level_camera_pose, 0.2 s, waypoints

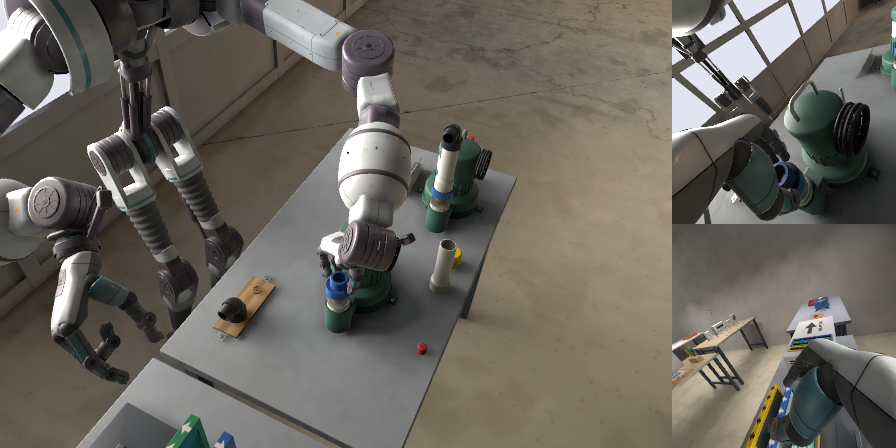R -289 707 447, 70 64 -31, -41 1 -91, 35, tips 21 20 153, 22 96 155, 9 55 93. L 27 956 802, 1 100 0, 54 -1 -84, 49, tips 25 -25 153, 33 -92 154, 8 -96 154. Base. Camera 1125, 1 70 72, 100 -1 0
R428677362570564469459501409035t500500500i500500500m500500500 L507739451501600500554499416049t500500500i500500500m500500500 B500500500

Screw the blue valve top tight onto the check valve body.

R428677362570564469458501409035m500499500 L507739451500600500571500429051t498502500i501498500m501502500
